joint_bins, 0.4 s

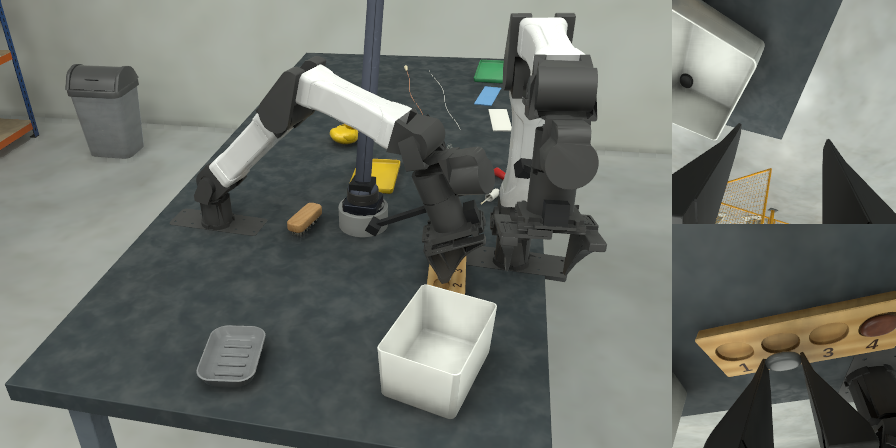R joints 75 46 60 54 82 -20, 180 193 887, -5 37 -93, -99 -12 1, 30. L joints -9 0 90 77 88 0, 335 340 1031, 23 1 -97, -16 99 -3, 75. Camera 1136 325 1561, -81 -27 -51, -30 95 -4

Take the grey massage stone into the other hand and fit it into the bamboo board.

128 128 128 128 128 128 89 128 129 126 133 129 128 255
